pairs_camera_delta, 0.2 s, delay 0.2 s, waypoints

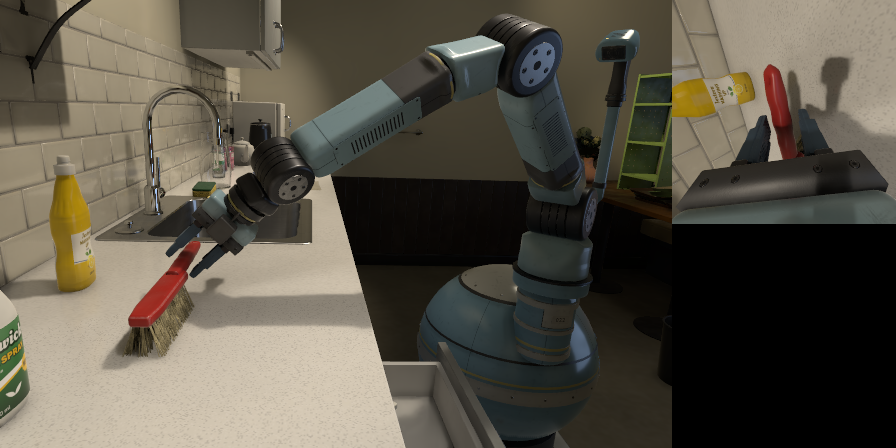R -251 58 745, -75 64 19, 66 70 27, 41. Camera 314, 3 -97 -25

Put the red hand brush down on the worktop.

position x=+2 y=-2 z=+0 rotation rx=-0.6 ry=+0.3 rz=+0.4 grip=+11
